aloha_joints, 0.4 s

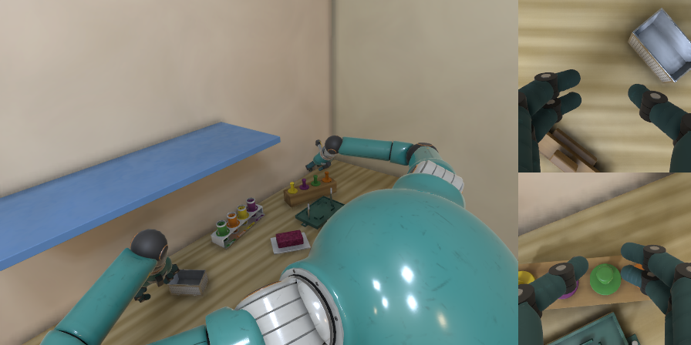R joints 45 76 -24 93 46 -62 140, 619 -512 148, 64 -26 -72, -36 -93 2, 29, tips 0 -23 145, 12 23 147, -12 22 147. L joints 53 82 -32 127 -117 79 -34, 489 309 163, 47 2 -88, -2 -100 -3, 43, tips 0 30 145, 12 -30 147, -12 -29 147. Torso joints 441. Base. Camera -146 385 745, 72 -53 -45, -64 -76 -12
[0.928, 1.437, -0.558, 2.211, -2.040, 1.372, -0.597, 0.34, 0.000, 0.030, 0.145, 0.012, -0.030, 0.147, -0.012, -0.029, 0.147, 0.783, 1.329, -0.414, 1.617, 0.801, -1.082, 2.436, 0.23, 0.000, -0.023, 0.145, 0.012, 0.023, 0.147, -0.012, 0.022, 0.147, 0.441, 0.000, 0.000, 0.000]

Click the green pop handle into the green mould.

[0.928, 1.437, -0.557, 2.211, -2.040, 1.372, -0.597, 0.34, 0.000, 0.030, 0.145, 0.012, -0.029, 0.147, -0.012, -0.029, 0.147, 0.732, 1.259, -0.434, 1.585, 0.711, -1.019, 2.464, 0.15, 0.000, -0.018, 0.145, 0.012, 0.016, 0.147, -0.012, 0.016, 0.147, 0.441, 0.000, 0.000, 0.000]
